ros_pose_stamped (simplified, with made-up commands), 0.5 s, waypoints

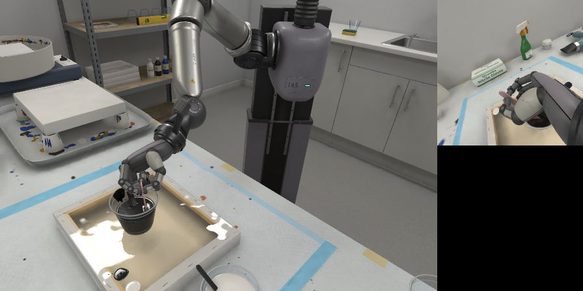R 640 -378 157, 89 16 -43, 10 -98 -16, 0, tips 15 29 90, 17 39 91, 6 38 54, -9 36 48. Camera 1035 -246 505, -85 0 -52, -2 100 3
pose: {position: {x: 0.6402, y: -0.3781, z: 0.1567}, orientation: {x: -0.844, y: 0.000, z: -0.528, w: 0.094}}
gripper: {position: 0.0000}
thumb: {thumb_x: 0.0145, thumb_y: 0.0290, thumb_z: 0.0898}
index: {index_x: 0.0172, index_y: 0.0394, index_z: 0.0906}
middle: {middle_x: 0.0056, middle_y: 0.0375, middle_z: 0.0538}
ring: {ring_x: -0.0088, ring_y: 0.0355, ring_z: 0.0482}

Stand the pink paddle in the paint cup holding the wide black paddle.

pose: {position: {x: 0.6393, y: -0.3781, z: 0.1476}, orientation: {x: -0.844, y: 0.000, z: -0.528, w: 0.094}}
thumb: {thumb_x: 0.0148, thumb_y: 0.0323, thumb_z: 0.0889}
index: {index_x: 0.0173, index_y: 0.0362, index_z: 0.0884}
ring: {ring_x: -0.0087, ring_y: 0.0348, ring_z: 0.0489}
